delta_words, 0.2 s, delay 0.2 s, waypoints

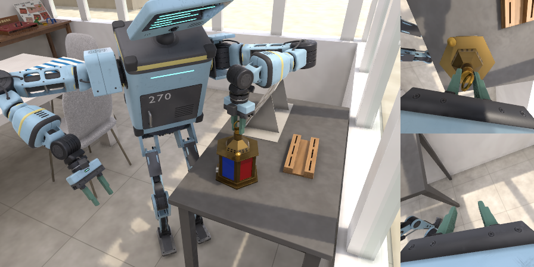R -364 706 701, 49 81 -32, -54 0 -84, 50. L 118 584 910, 0 100 0, 64 0 -77, 27. Base. Camera 806, -2 55 84, 100 4 0

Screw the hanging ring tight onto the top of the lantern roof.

R down 1 tipaway 0 L right 0 tipaway 0 open 21 B500500500
